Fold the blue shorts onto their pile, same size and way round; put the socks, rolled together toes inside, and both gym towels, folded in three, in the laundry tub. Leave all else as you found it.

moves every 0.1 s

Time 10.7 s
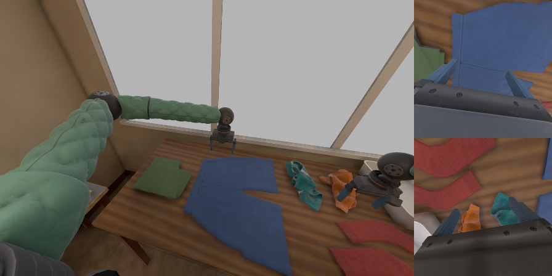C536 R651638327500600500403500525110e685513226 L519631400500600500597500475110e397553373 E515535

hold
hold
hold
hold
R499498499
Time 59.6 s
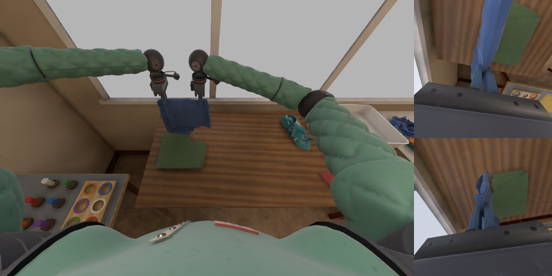C553 R490622401500600501501501400007e608587354 L442622401501600500500500400006e345541325 E500552

B500516500
B500507500
hold
hold
R501498498 L500498499500500500500
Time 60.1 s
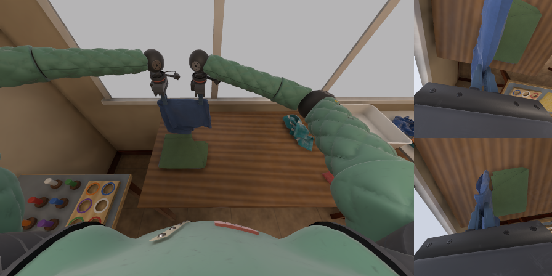C553 R490622401500600501501501400007e606587354 L442622401501600500500500400006e343541325 E500552

hold
R497499499 L497499498
hold
L501498499
hold
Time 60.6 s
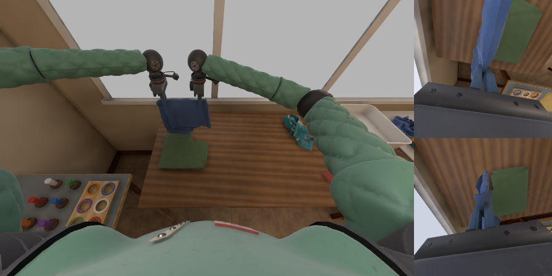C553 R489622401500600501501501400007e605587354 L441623401501600499500499400006e343542325 E500552

hold
hold
hold
hold
hold
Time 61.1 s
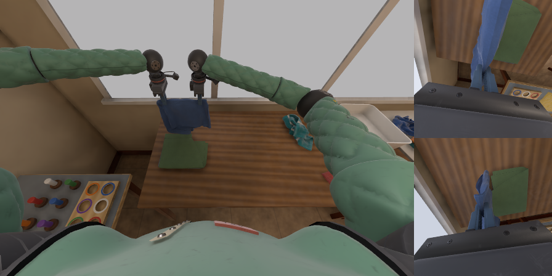C553 R489622401500600501501501400007e605587354 L441622401501600499500499400006e342542325 E500552

hold
hold
hold
hold
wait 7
R501499504502500500500 L500498505502500501500
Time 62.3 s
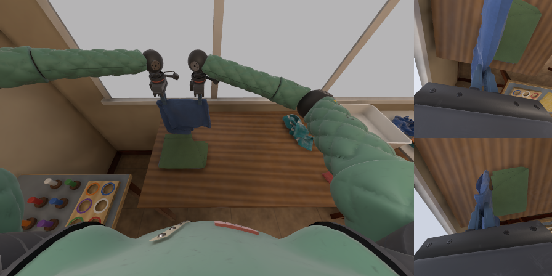C553 R489622402500600501501501400007e605587354 L441622401501600500500500400006e342542325 E500552

R499499511504500500500 L498498511504500501500
R497500518505500500500 L497499518506499500500
R496501523507500500500 L495500523508499500500
R495503524510499500500 L495502524511500501500
R496504521512499500500 L496504521513500501500e505503505
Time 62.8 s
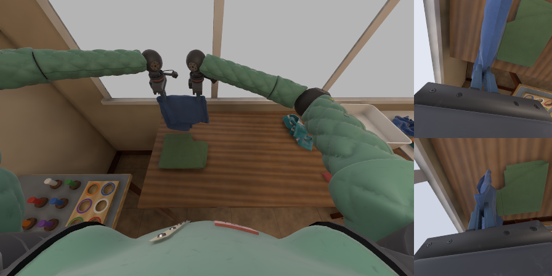C553 R486624412499599514501514401007e602586355 L439624412500599514500514401006e343543325 E500552

R498508512513500500500 L498508513513499501500
R501512503513500500500 L500511503513499501500
R502517496512500500500 L501516495512500500500
R502519492511500500500 L501519492511500500500
R501521490510500500500 L501520491511499500500
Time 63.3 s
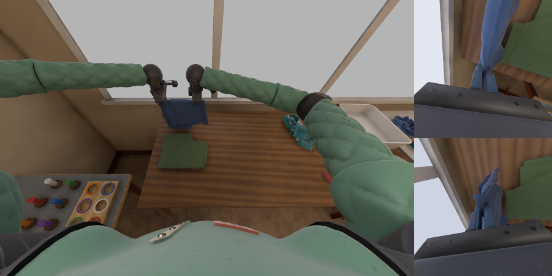C553 R485632413499594534501534406007e605589354 L438632412500594534501534406006e339546322 E500552

R501520490510500500500 L501520490510499500500
R502519488510500499500 L501519487510500500500
R502518485509500499500e504510495 L501517485510500500500
R502516483508499500500 L502516483509500500500
R502515482508500500500 L502515482508500500500
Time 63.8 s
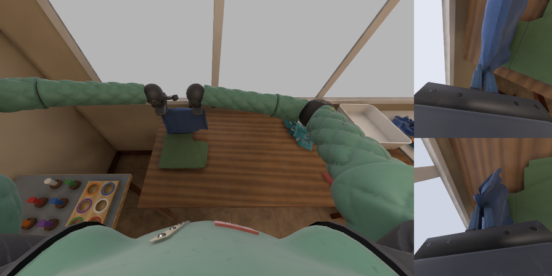C553 R486642406499587548501548413007e609595350 L438642406500587549500549413006e336553318 E500552

R502516482507500500500 L501515481507499500500e498511497
R501515481507500500500 L501514481507499500500e497512496
R501514481506500500500 L502514481506500500500e498515496
R502514480505500499500 L501515480505500500500e498515496
R502514480505500499500 L501514480505500500500
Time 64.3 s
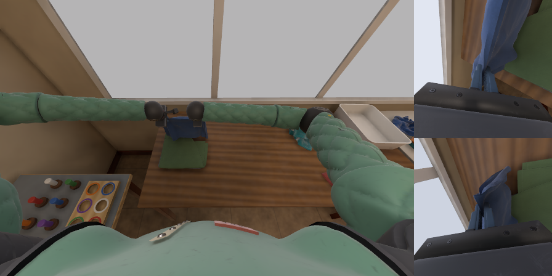C553 R486650397499582558501558418007e611601347 L438651396500582557501557418006e332560314 E500552

R501513480505500500500 L501512480506500500500
R501513480505500500500 L501512479506499500500
R502513479505500500500 L501513480505499500500
R502512480505500500500 L501513480505500501500
R501512480505500500500 L501512480505500501500
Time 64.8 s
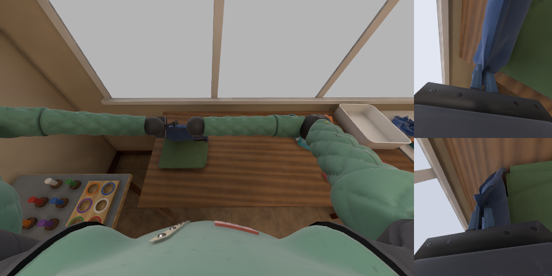C553 R486658387499576565501565424007e612608344 L438658387499576565501565424006e330567310 E500552

R501513480505500500500 L501512479505500500500e499512496
R501512480505500500500 L500513479505500500500
R501513479505500500500e497509496 L501512480505500500500
R501512479505500500500 L501512479505500500500
R502511479505500500500 L501511480505500500500
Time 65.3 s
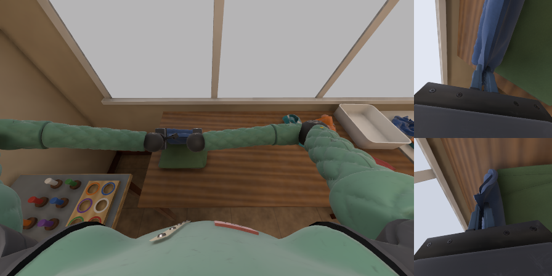C553 R486665377499570571501571430007e612614341 L439665376500570571501571430006e329574306 E500552

R502512480505500500500 L501512479505500501500
R501512480505500500500 L501512479506500501500
R501512480506500500500 L501512480506500500500e501514496
R501512480505500500500 L500512480505500500500e501511497
R501512480504501500500 L500512480504500500500
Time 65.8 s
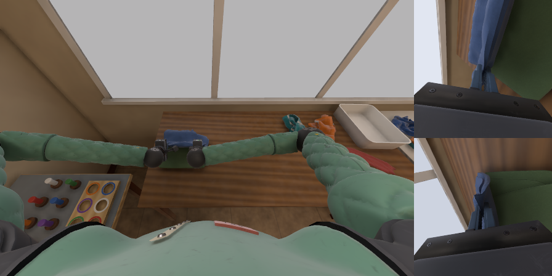C553 R486672367498564577501577436007e611621337 L439672366499563577501577437006e328582303 E500552

R501513480504501500500 L501513480504499500500
R502514480505500499500e495511495 L501513480504500500500
R502514479505500500500e495510495 L501513480505500500500
R501512480504500500500 L500513480505500501500
R501512480504500500500 L501513479505500501500
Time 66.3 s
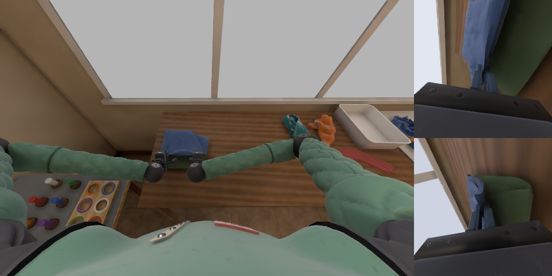C553 R486680357499557582501582443007e609627334 L439680356499557582500582443006e329590300 E500552

R501513480505500500500 L501512480505500500500
R501513480505500500500 L501513480505500500500
R501512480504500500500 L501512481504500500500e504512499
R502509485504500500500 L501509484503500500500
R502506489503500500500e495504498 L500505489503500501500
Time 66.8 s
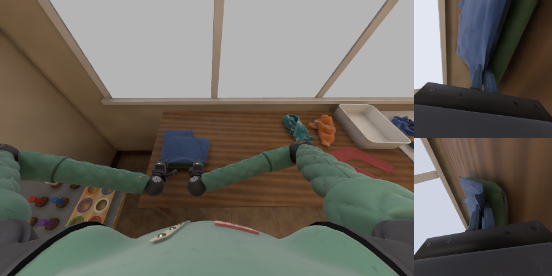C553 R487687348498551586501586449007e607634330 L439686347500551586500586449006e330597297 E500552

R501503494 L500502494
L500500497501499500500
R501499498
hold
hold
hold
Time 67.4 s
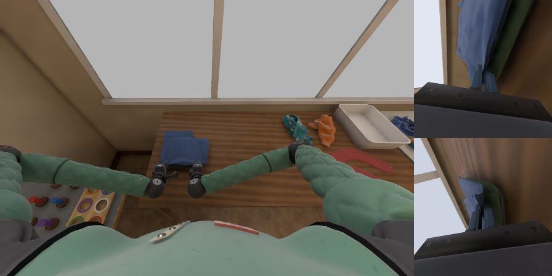C553 R486687347498550586501586450007e606634329 L439687347499550587501587450006e331598297 E500552

R501499497 L501499496
R501499494 L501499494
R501499492 L501499493
R501498493 L500498493
R501498495
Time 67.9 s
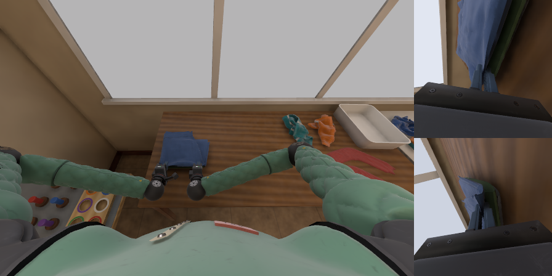C553 R486687345499550586501586450007e606635329 L439687344499550587501587450006e330599296 E500552

L501499497
hold
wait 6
L500498499
R501498500 L500497500
R501497501501500500505 L501496501500500500505
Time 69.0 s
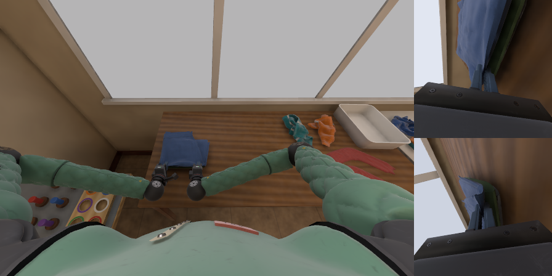C553 R486687345498550586501586450007e606635329 L439687344499550587501587450006e330599296 E500552

R501496501 L501496501
R501495501500500500513 L500495501500500500513
R501495501 L500495501
R501495500500500500508 L501495501500500500508
R501496500 L502496500
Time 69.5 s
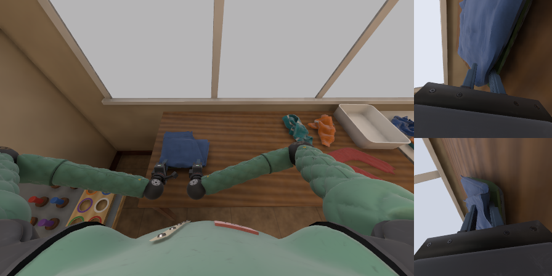C553 R486685346499550587501587450028e606634329 L439686345499550586501586450027e330598296 E500552

R501497498 L501496498
R501498491 L501497491
R501498484e496504499 L501497484e500501499
R501498480e495504499 L501498479
R501497479500500500505 L501498479500500501505
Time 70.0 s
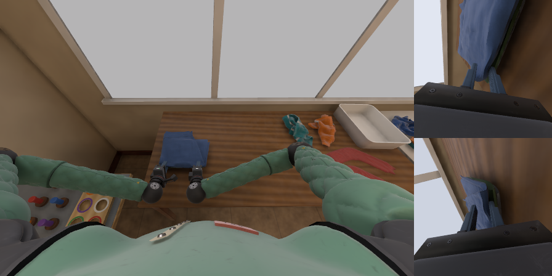C553 R487685340499550586501587450028e605636329 L439684340499550586501586450027e329598295 E500552

R501496479 L501497479
R501495479499501500507 L502495479499500500507
R501493480498501500500 L501492480498500500500
R501489483497500500505e498501500 L501489483497500500505
R501486487494500500500e500497502 L501486487494500500500
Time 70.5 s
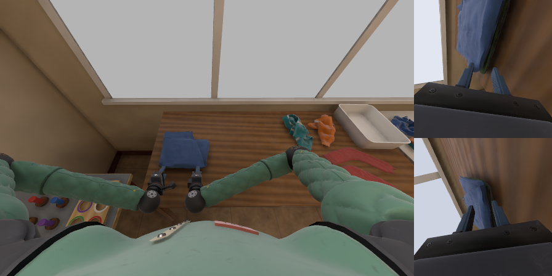C553 R487682330499553585501585447040e604639326 L439682330499553585501585447039e327599291 E500552

R501482491491500500504e502496503 L501482491492500500504
R501481495491500500500 L501480495492500500500
R501480496493500500503 L501480496492500500503e493481501
R501480496494500500500 L501481497493500500500
R501481497494500500500 L501485498496500500500
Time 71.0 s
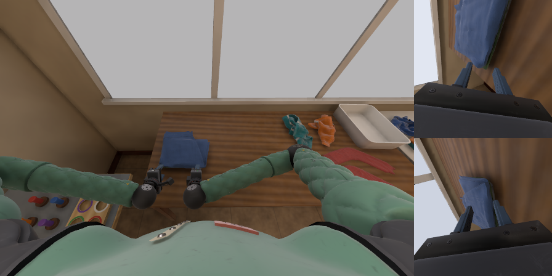C553 R487673328499564577501577436047e605637327 L439673327499564577501577436046e324591290 E500552

R501487498 L501491499498500500500
hold
hold
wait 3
R501500499
hold
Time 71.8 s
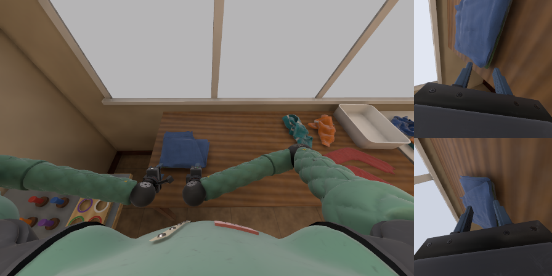C553 R487670327499567575501575433047e605637328 L439671327499566575501575434046e323590290 E500552

hold
hold
hold
L502499499 B500496500
B500489500
B500483500
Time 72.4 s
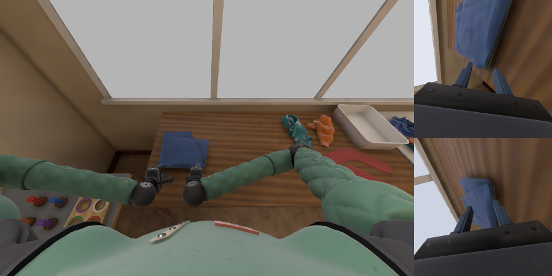C553 R488670327499567575501575433047e606637328 L440671327499566575501575434046e324590290 E500552

B500478500
B500473500
B500467499
B500462499
B500458499
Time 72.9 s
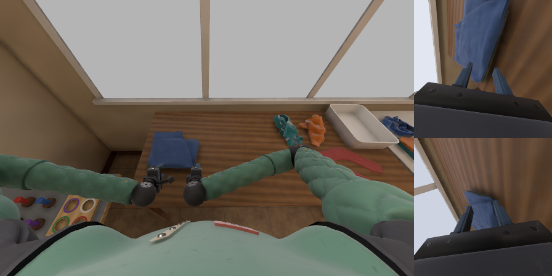C553 R487670327499567575501575433047e604637328 L440671327499566575501575434046e322590290 E500552

L500499499 B500453500
B500448499
B500444499
B500440499
B500438499
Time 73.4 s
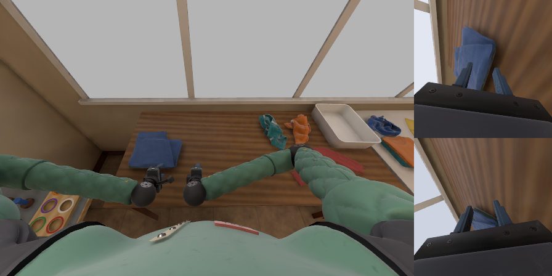C553 R487670327499567575501575433047e603637328 L440671327499566575501575434046e321590290 E500552

B500433499
B500431499
B500430499
B500427499
B500426499
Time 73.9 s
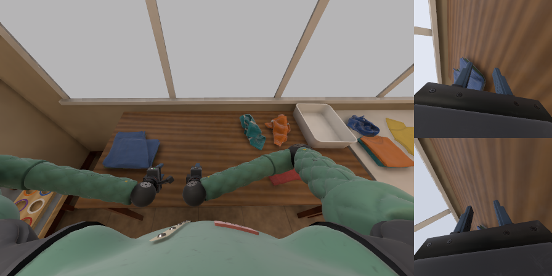C553 R487670327499567575501575433047e602637328 L440671327499566575501575434046e320590290 E500552

B500427498
B500425498
B500426499
B500425499
B500428499
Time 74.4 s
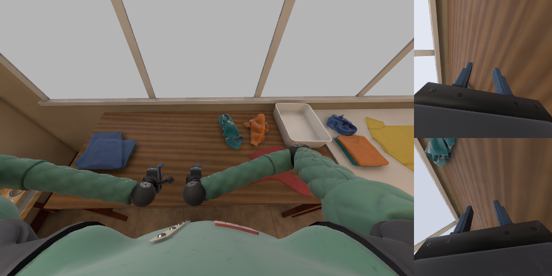C553 R487670327499567575501575433047e601637328 L439671327499566575501575434046e319590290 E500552

B499427499
B499428499
B500432499
B500435499
B500438499
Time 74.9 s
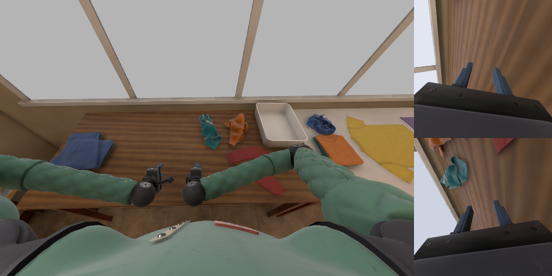C553 R486670327499567575501575433047e601637328 L439671327499566575501575434046e319590290 E500552

B500441499
B500444499
B500448499
B500452499
B500458500
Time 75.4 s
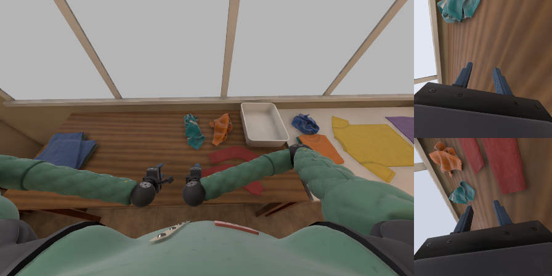C553 R486670327499567575501575433047e602637328 L439671327499566575501575434046e320590290 E500552

B500463500
B500468499
B500472499
B500478500
B500484500
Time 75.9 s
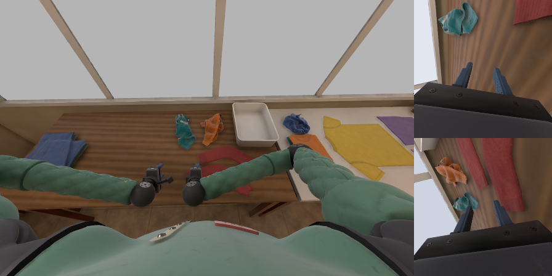C553 R486670327499567575501575433047e603637328 L439671327499566575501575434046e321590290 E500552

B500489500
hold
hold
hold
R508495502498501501503 L506496503498499500503
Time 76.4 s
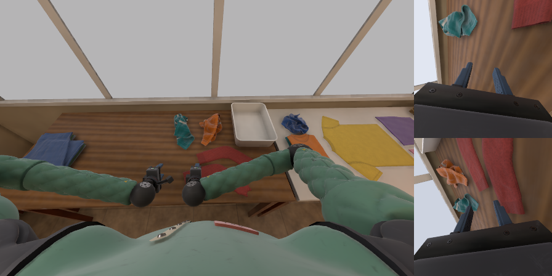C553 R487670327499567574501574433047e605637328 L439671327499566575501575434046e323590290 E500552

R517491505496502502500 L513494507496498499500
R527488508494504503500 L521491511494498499500
R532487510492505504500 L524490514492498498500
R534487511491506504500e538484491 L525491516490497498500e518496531
R533488511491506504500e538482490 L525493516490496498500e520496533
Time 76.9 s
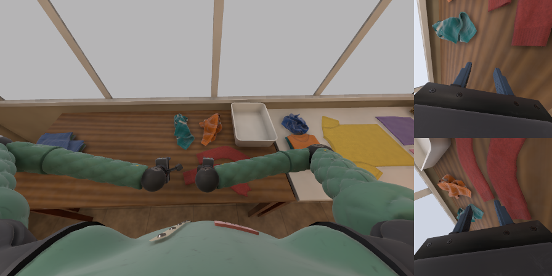C553 R501664333501576565491564424050e621632323 L450667335498576565507565424049e330590302 E500552

R532490511490506504500e539481488 L526493516490496498500
R533492511490506504497e539481485 L526494516490496498497
R534493511490506505500e540480483 L528495516489496497500
R535495511489507505500 L530497516488496497500
R534496511488507505500 L531498516488496497500
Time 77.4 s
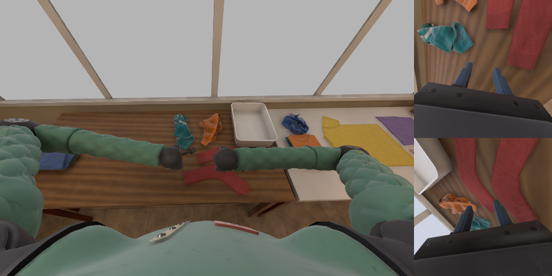C553 R519661339501588548476547415047e641622315 L464665344498588548516548413046e342590318 E500552

R534498512488507505500 L531499517488496497500
R533500512489507504500 L530500517488497498500
R532502512489508503500 L531502516489497498500e530500527
R531506512489508502500 L531505515490497499500
R531510512489508501500 L531508516489497499500
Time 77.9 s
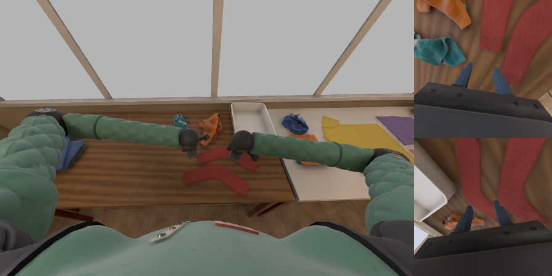C553 R535663346500596528462526411047e657612305 L480667353498596528522528407046e356591331 E500552

R529515511490507501500e516487489 L530512515489497499500
R527518510490507501500 L529514514490497499500
R525522510490507501500 L528517513490498499500
R522524509490507501500 L526518512491498499500
R521527509490507501500 L525521511491498499500
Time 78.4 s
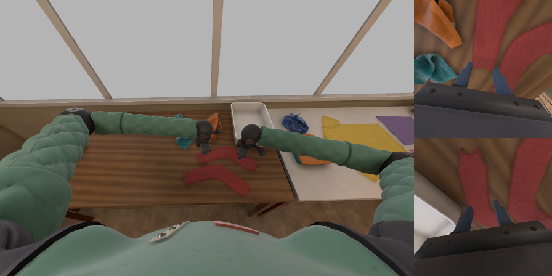C553 R549674352501600509450509414047e663608298 L495676361499600510527510404046e371598340 E500552

R518526507491506501500 L523520510491498499500
R514522505493505501500 L519517507493498499500
R509515504496503500500 L513511505495499499500e517506506
R504507501498502500500 L505505501
hold
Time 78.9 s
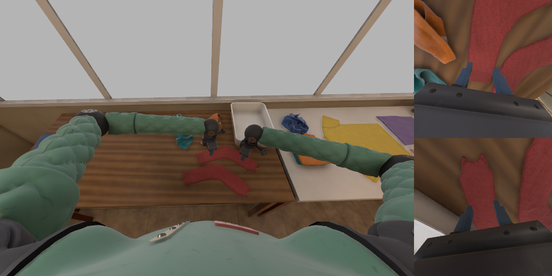C553 R554684354500600500444500417047e664609295 L502684364500600500529500404046e380602343 E500552

L499499498
hold
hold
hold
L499499500
L498499500
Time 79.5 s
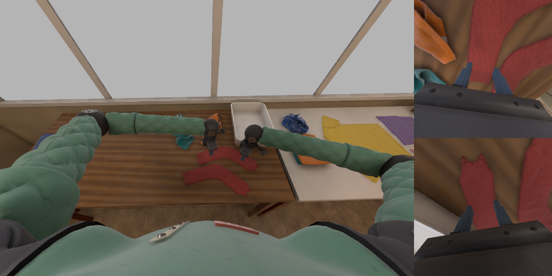C553 R554684354500600500444500417047e664609295 L502684364500600500529500404046e381602343 E500552

hold
hold
hold
R499503500 L499502499
R500507500 L499507499
R500512501 L499512500
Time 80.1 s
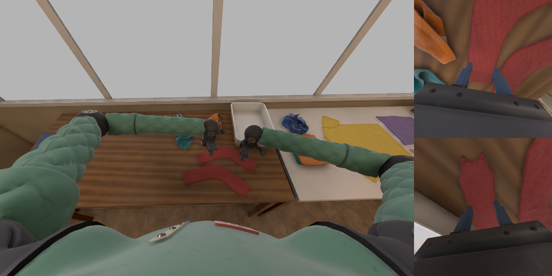C553 R554685355500600500444500417047e664610295 L502685364500600500529500404046e381603343 E500552

R500515501 L499515500
R500516501 L499517500
R500515502 L499516500
R500515502 L499515500
R499515501 L498515501
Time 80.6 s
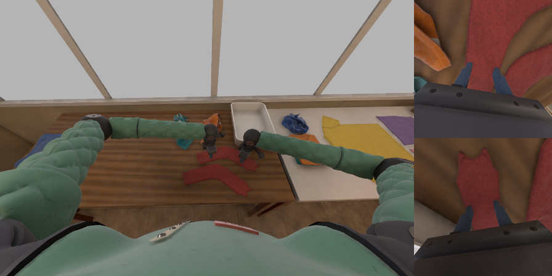C553 R555694356500600500444500417047e662613295 L502694364500600500529500404046e382608341 E500552

R499512501 L499512500
R500508500 L499508500
R500503500500500500497 L499503500500499500497
L499500499500499500509
hold
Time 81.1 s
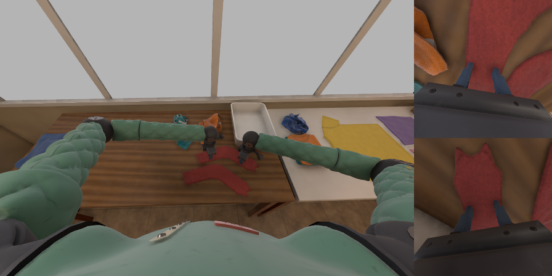C553 R555698357500600500444500417044e661615295 L502698365500600500530500405043e383610341 E500552

hold
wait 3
R500501499500500499503
hold
hold
R499500499500500500494 L499500499500500500493
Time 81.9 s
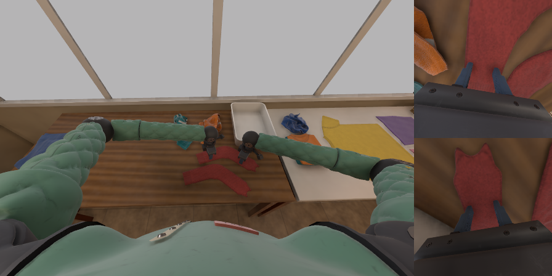C553 R555698357500600500444500417047e661615295 L502698365500600500530500405045e383610341 E500552

hold
L499501499500500500492
R500501499501500500497
hold
R500500499500500500500
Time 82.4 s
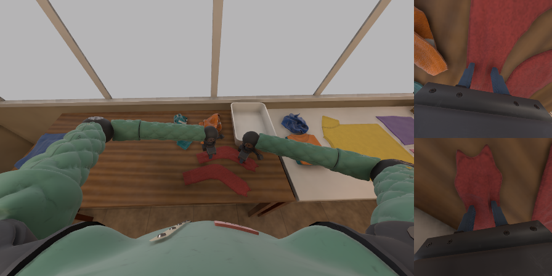C553 R555698357500600501445500417036e661615295 L502698365500600500530500405037e383610341 E500552

R500501499500500500495 L500500499501500500493
hold
R500500499500500500497
hold
hold
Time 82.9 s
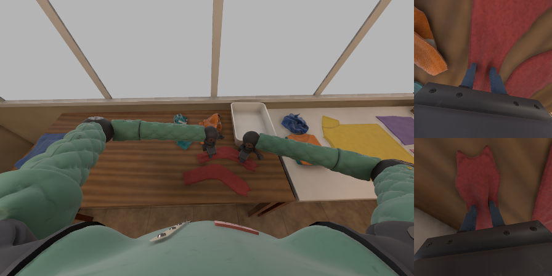C553 R555698357500600500445500417029e662614295 L502698365500600500530500405030e383610341 E500552

R499501499500500499494 L499501499500500500490
L499501499500500500490
hold
hold
R500500499500500500492 L499500499500500500494
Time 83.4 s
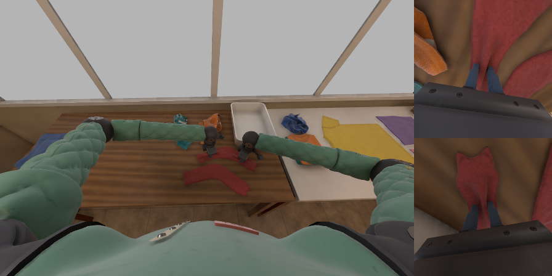C553 R555698357500600500445500417016e661615295 L502698365500600500530500405015e383610341 E500552

hold
hold
hold
R499501499500500500494 L499501499500500500492
hold
R500500499500500500497
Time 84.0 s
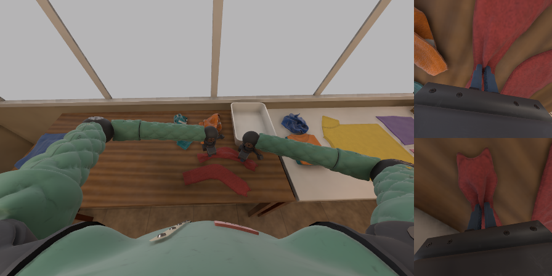C553 R555698357500600500445500417009e661615295 L502698365500600500530500405007e383610341 E500552

hold
hold
hold
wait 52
R499494499e498497506 L499494499
R499487498 L498487498
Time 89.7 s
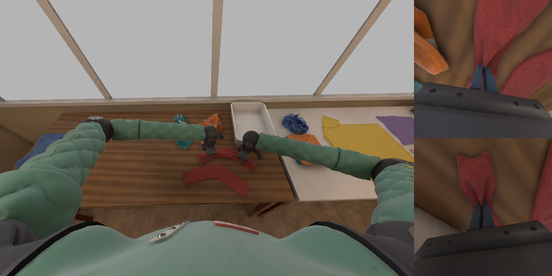C553 R555697357500600500445500417005e661614295 L502697365499600500530500405005e383609341 E500552

R498479496 L497479496500500500495e497490504
R496475492 L496474492e495487504
R493474489 L494474488
R491477485 L492477485
R490481481 L490482482
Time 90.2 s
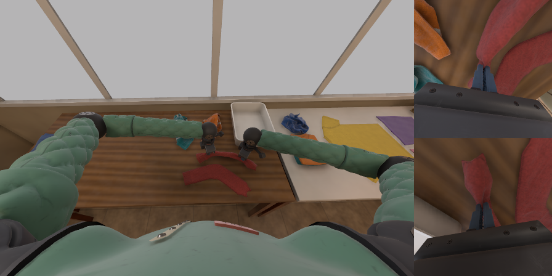C553 R552685351500600500445500417005e663610295 L499685360500600500530500405003e378604341 E500552

R489487478 L488487479
R488491476 L487492477
R486492475 L487493476
R486494475 L487495477
R487497475 L487496477
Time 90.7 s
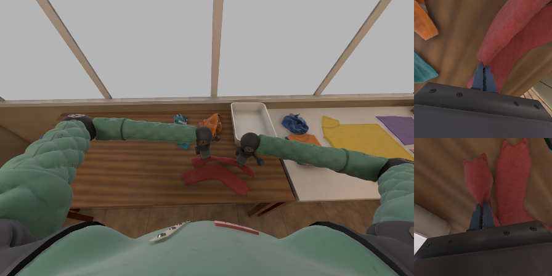C553 R546681339500600500445500417005e663612294 L493681348500600500530500405003e371603337 E500552

R486499475500501500500 L487499477500501500500e488499493
R486501475 L486501477e488499493
R486503475500501499500 L486503477500502500500
R486505476500502499500 L486505478
R485507476500502500500 L486507478500502500500
